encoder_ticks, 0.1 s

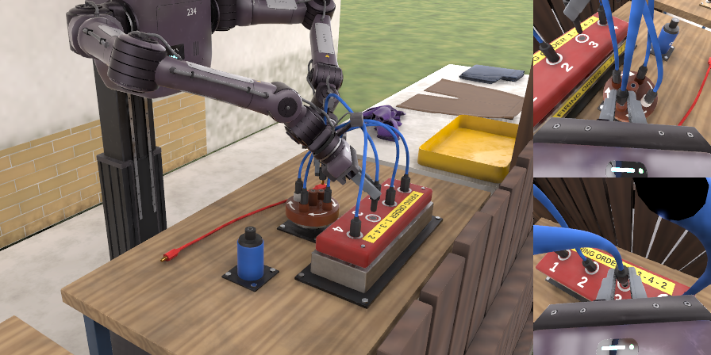R joints 88 27 -108 80 -27 -16 108, 697 -20 1029, 64 37 -68, 50 -87 0, 20. L joints 88 56 -119 110 -11 -1 75, 520 76 993, 39 -67 -63, -87 -50 -1, 17. Torso joints 828. Base. Camera 1112 -1008 1534, -52 74 -42, 82 58 1
3054,2352,823,2953,1744,1870,3272,20,3051,2685,692,3296,1926,2042,2902,17,828,0,0,2048

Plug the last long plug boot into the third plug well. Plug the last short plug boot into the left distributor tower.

3041,2348,821,2943,1761,1867,3263,0,3035,2677,691,3286,1941,2038,2897,0,828,0,0,2048
